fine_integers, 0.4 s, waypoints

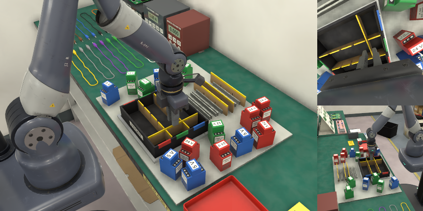R 435 -6 84, -1 1 -100, -3 -100 -1, 17. Base. Camera 81 -622 756, 34 68 -65, 86 -50 -7
43537,-588,8360,-31315,499,90,1694,0,0,0

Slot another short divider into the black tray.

48471,1203,10368,-30520,7070,31,1693,21,-11,-1
